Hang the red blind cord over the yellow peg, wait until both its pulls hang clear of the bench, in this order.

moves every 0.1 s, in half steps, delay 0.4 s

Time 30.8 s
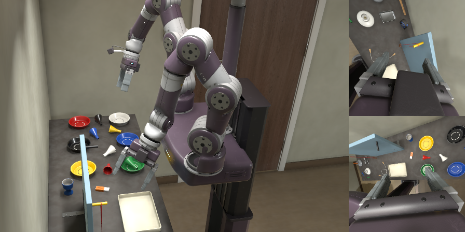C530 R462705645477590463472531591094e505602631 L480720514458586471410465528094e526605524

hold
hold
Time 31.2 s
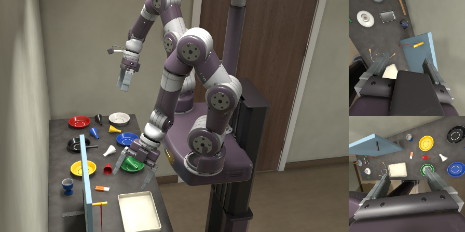C530 R462705645477590463472531591094e505602631 L480720514458586471410465528094e526605524

hold
hold
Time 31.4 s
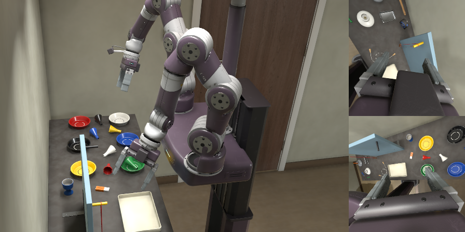C530 R462705645477590463472531591094e505602631 L480720514458586471410465528094e526605524

hold
hold
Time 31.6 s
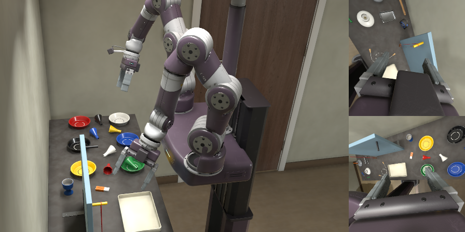C530 R462705645477590463472531591094e505602631 L480720514458586471410465528094e526605524

hold
hold
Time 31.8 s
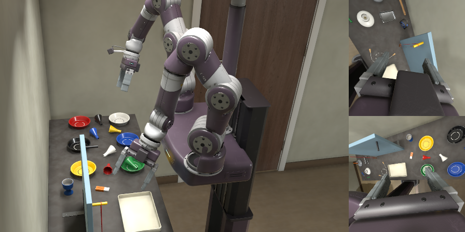C530 R462705645477590463472531591094e505602631 L480720514458586471410465528094e526605524

hold
hold
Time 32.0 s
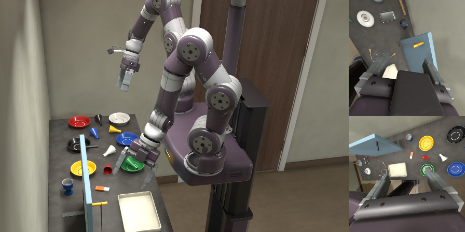C530 R462705645477590463472531591094e505602631 L480720514458586471410465528094e526605524

hold
hold
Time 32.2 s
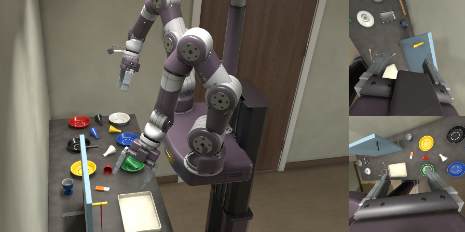C530 R462705645477590463472531591094e505602631 L480720514458586471410465528094e526605524

hold
hold
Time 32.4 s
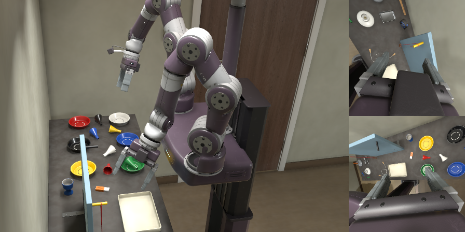C530 R462705645477590463472531591094e505602631 L480720514458586471410465528094e526605524

hold
hold
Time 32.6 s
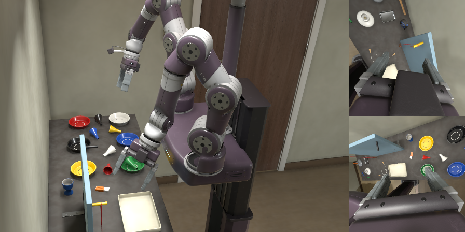C530 R462705645477590463472531591094e505602631 L480720514458586471410465528094e526605524

done
